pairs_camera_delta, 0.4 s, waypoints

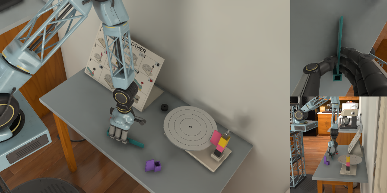R -107 182 1418, -10 72 69, -40 60 -69, 0, tips 0 -13 176, 30 10 178, 0 10 178, -30 10 178. Base. Camera 2026, 6 -65 -76

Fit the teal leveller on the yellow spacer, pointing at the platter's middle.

position x=+6 y=-12 z=-22 rotation rx=+0.2 ry=-0.1 rz=+0.1 thumb thumb_x=+0 thumb_y=+21 thumb_z=-10 index index_x=+0 index_y=-9 index_z=-4 middle middle_x=+0 middle_y=-11 middle_z=-5 ring ring_x=+0 ring_y=-11 ring_z=-5 | base forward=+1 left=+0 turn_left=+0.0
